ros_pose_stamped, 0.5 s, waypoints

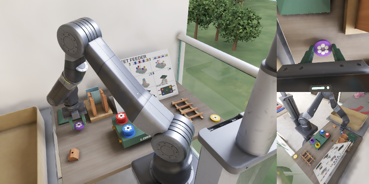R 512 284 43, 0 0 -100, 0 -100 0, 50. Base. Camera -294 258 738, 76 -31 -57, -41 -91 -6
pose: {position: {x: 0.5124, y: 0.2843, z: 0.0426}, orientation: {x: 1.000, y: 0.000, z: 0.001, w: 0.000}}
gripper: {position: 0.0498}
base: {forward: 0.0000, left: 0.0000, turn_left: 0.000}

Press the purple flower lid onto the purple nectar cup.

pose: {position: {x: 0.3792, y: 0.1734, z: 0.1266}, orientation: {x: 1.000, y: 0.000, z: 0.000, w: 0.001}}
gripper: {position: 0.0399}
base: {forward: -0.0001, left: 0.0001, turn_left: 0.000}
